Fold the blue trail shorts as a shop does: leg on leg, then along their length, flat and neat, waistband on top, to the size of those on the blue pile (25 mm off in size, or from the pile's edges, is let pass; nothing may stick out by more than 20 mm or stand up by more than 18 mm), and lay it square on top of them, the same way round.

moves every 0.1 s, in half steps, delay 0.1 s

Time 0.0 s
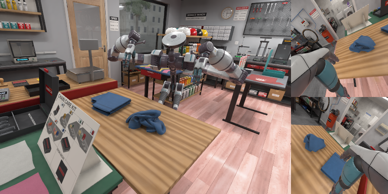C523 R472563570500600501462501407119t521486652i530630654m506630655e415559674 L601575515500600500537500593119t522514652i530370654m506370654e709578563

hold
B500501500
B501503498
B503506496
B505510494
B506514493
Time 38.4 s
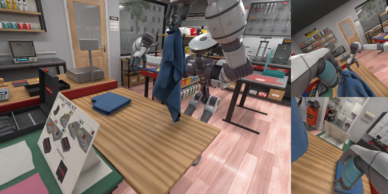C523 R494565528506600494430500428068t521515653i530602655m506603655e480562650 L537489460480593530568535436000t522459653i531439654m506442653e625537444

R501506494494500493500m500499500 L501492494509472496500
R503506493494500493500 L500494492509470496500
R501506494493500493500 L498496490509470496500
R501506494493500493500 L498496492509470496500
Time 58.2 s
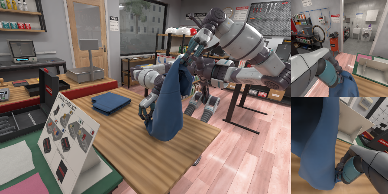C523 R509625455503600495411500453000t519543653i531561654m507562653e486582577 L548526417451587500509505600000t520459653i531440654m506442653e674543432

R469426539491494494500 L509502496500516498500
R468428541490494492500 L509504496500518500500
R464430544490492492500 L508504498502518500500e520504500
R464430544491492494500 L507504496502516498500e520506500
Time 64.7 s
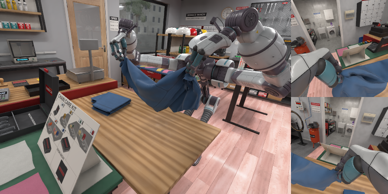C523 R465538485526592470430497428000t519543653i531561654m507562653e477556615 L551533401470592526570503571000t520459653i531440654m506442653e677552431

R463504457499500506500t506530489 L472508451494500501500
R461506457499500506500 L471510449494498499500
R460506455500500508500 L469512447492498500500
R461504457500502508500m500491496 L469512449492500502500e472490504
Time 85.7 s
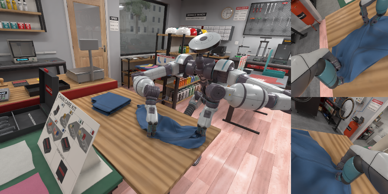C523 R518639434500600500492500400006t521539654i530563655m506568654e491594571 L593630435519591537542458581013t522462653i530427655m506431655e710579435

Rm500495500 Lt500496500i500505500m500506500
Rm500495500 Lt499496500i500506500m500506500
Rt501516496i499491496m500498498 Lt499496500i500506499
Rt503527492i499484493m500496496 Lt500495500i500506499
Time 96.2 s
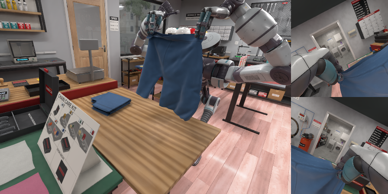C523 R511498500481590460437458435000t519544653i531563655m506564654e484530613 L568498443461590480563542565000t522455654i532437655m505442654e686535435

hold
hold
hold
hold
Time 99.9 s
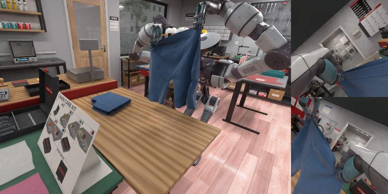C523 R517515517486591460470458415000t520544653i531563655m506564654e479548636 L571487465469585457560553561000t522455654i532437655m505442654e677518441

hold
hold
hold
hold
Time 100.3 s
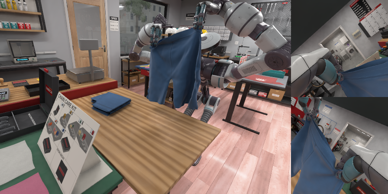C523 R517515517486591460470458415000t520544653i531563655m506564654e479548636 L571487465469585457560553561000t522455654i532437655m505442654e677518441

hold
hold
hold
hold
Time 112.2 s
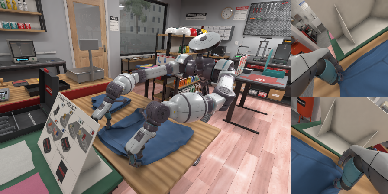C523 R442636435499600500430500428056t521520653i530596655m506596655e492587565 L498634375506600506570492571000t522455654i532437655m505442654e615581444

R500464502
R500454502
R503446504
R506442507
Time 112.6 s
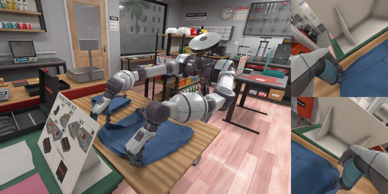C523 R442628435499600500430499428056t521520653i530596655m506596655e491583566 L498634375506600506570492571000t522455654i532437655m505442654e615581444

R509442514
R520444529
R531444543
R545448558
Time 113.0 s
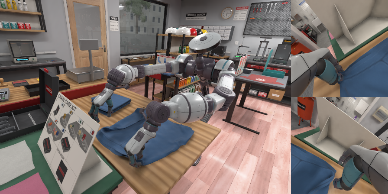C523 R445615440499600500430499428056t521519653i530596655m506596655e489578570 L498634375506600506570491571000t522455654i532437655m505442654e615581444

R555450568
R562458575
R567466576e476500574
R567476576
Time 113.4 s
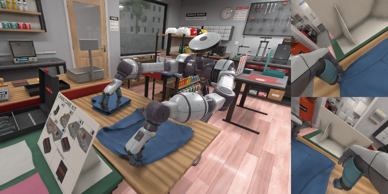C523 R457605454498600499430498429056t521519653i530596655m506596655e482575585 L498634375506600506570491571000t522455654i532437655m505442654e615581444

R564484575
R562492571
R560498565
R558502564
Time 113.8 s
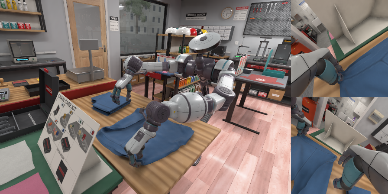C523 R471602470498600499430498429056t521519653i530596655m506596655e478576600 L498634375506600506570491571000t522455654i532437655m505442654e615581444

R560504563
R562504563
R562504563
R562506565
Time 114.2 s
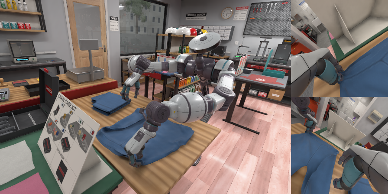C523 R484602484499600499430498428056t521519653i530596655m506596655e477577612 L498634375506600506570491571000t522455654i532437655m505442654e615581444

R564510564
R564512562
R561512561
R556512554
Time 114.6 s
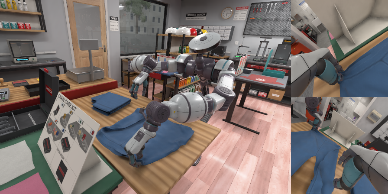C523 R497604497499600499430498429056t521519653i530596655m506596655e476577622 L498634375506600506570491571000t522455654i532437655m505442654e615581444

R548512547
R541512539
R533510532502500498500
R525508521
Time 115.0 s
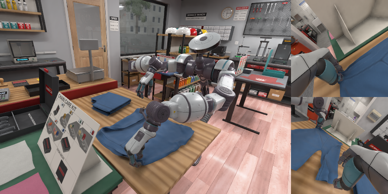C523 R507606507499600499430499429056t521519653i530596655m506596655e477579628 L498634375506600506570492571000t522455654i532437655m505442654e615581444

R517506515
R510504508
hold
hold
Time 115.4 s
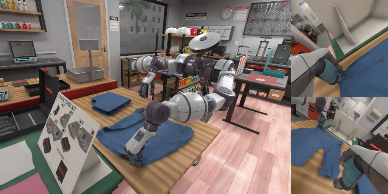C523 R510607510500600500430499428056t521519653i530596655m506596655e477579630 L498634375506600506570492571000t522455654i532437655m505442654e615581444

R500500498500502500500i500499500m500499500
R500500498500506500500t500504501i500496500m500495500
R502500498500512500500t500505501i500495500e499492486
R502500498500516500500i500495500m500495500
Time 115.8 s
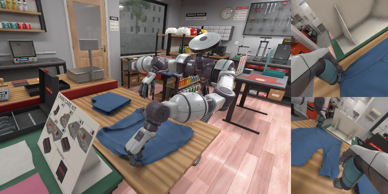C523 R510607510500600500428500431052t521521653i530594655m506593655e477579629 L498634375506600506570492571000t522455654i532437655m505442654e615581444

R503500495500522500500t500504500
R503504493502526500500t500506499i500496499m500497499
R505504493502532500500t500501500i500499500m500499500
R505504493500534500500t500501500e501482453
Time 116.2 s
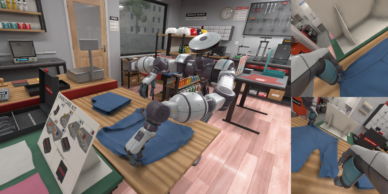C523 R511608509500600500417500444041t521527653i530589654m506589654e476578623 L498634375506600506570492571000t522455654i532437655m505442654e615581444

R505506493500536502500t500499500m500501500e501464453
R505506493500536502500e501458455
R504508491500536500500e504460452
R504510491502536500500e504464452
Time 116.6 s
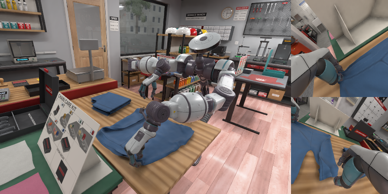C523 R512609507500600499405500469042t521527653i530589655m506589654e477572614 L498634375506600506570492571000t522455654i532437655m505442654e615581444

R504510491502536500500e506464452
R502510491500536500500e506462460
R503512493500536500500e508462460
R503514493502536500500e510454459
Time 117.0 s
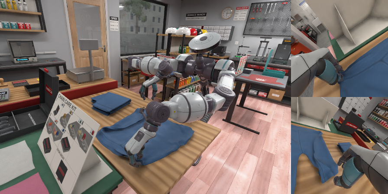C523 R513611506500600499400500496043t521526653i530589655m506589654e478565604 L498634375506600506570492571000t522455654i532437655m505442654e615581444

R504514491502536500500e512448459
R504514491500536500500e514448460
R502516491500536500500e514460460 Le500500500
R502518491500536500500e514468460
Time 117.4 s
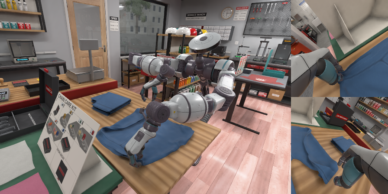C523 R513615504500600499403500523043t521526653i530589655m506589654e480555596 L498634375506600506570491571000t522455654i532437655m505442654e615581444

R502528491502534500500e516474460 Le500492498
R502536491502534500500e517478462
R502538491500532500500e517478462
R503542495500528500500e516482466
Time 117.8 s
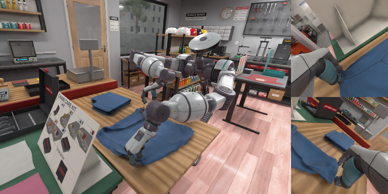C523 R514621502500600500412500548043t521526653i530589655m506589654e484549587 L498634375506600506570492571000t522455654i532437655m505442654e615580444

R501536494500524500500e515476472
R501532496502518500500e513480475
R499520496500512500500e511480483
R500512498500508500500e510480488
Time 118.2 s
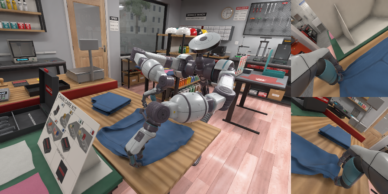C523 R514628501500600500421499561043t521526653i530589655m506589654e487545581 L498634375506600506570492571000t522455654i532437655m505442654e615580444

R500508502e505488495
Re502494500
hold
hold
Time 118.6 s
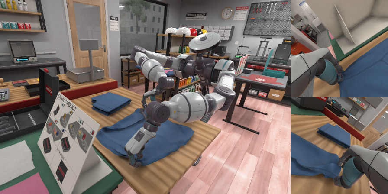C523 R514630501500600500423500563043t521526653i530589655m506589654e488542579 L498634375506600506570492571000t522455654i532437655m505442654e615580444

R502502500e502496498
R502510502e505488495
R502516502e507486493
R504520501e507486493
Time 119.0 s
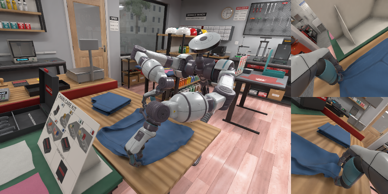C523 R514631501500600500422499563043t521526653i530589655m506589654e489541579 L498633375506600506570492571000t522455654i532437655m505442654e615580444

R504520501e503494495
R505522503e501508494
R503522504e498508498
R502520502
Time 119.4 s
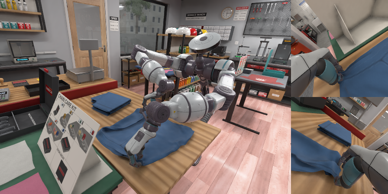C523 R515636502500600500422499563043t521526653i530589655m506589654e489540577 L498634375506600506570492571000t522455654i532437655m505442654e615580444

R502516502
R502510500
R502506500
hold
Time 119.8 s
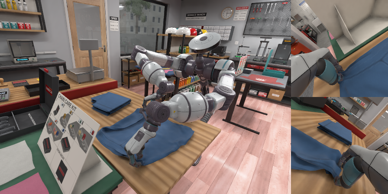C523 R516638502499600500422499563043t521526653i530590655m506589654e489541576 L498633375506600506570492571000t522455654i532437655m505442654e615580444

R500504500500500498500
hold
Rt500501500
R502506500t500504500i500496500m500496500
R502508500t500505500
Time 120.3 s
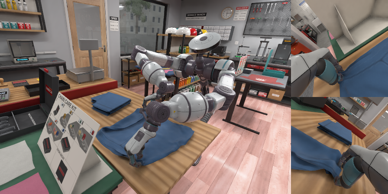C523 R515638502499600500423499563043t521527653i530589654m506589654e489541576 L498634375506600506570492571000t522455654i532437655m505442654e615580444

Ri500495500m500496500
Rt500504500i500495500m500496500
Rt500504500i500495500m500496500
Ri500501500m500496500
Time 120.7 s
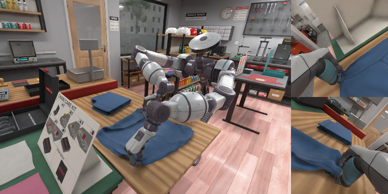C523 R516638502499600501423499563034t521532653i530587655m506585654e489541576 L498633375506600506570492571000t522455654i532437655m505442654e615580444

Rt500504500i500501500m500496500
Rm500496500
Rt500504500m500496500
Rt500504500m500496500
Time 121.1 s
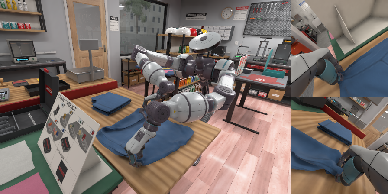C523 R516638502499600501423499563027t522536653i530587654m506579654e490541576 L498633375506600506570492571000t522455654i532437655m505442654e615580444

Rt500504500m500496500
Rt500504500m500495500
Rt500504500m500495500
Rt500504500m500495500
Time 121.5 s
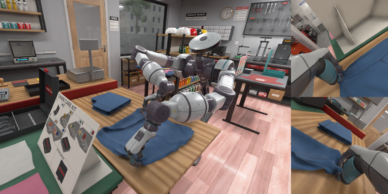C523 R516638502499600501423499563019t522541653i530587654m506574654e490541576 L498633375506600506570492571000t522455654i532437655m505442654e615580444

Rt499504500m500495500
Rt499504500m500495500
Rt500504500m500495500
Rt500504500m500495500
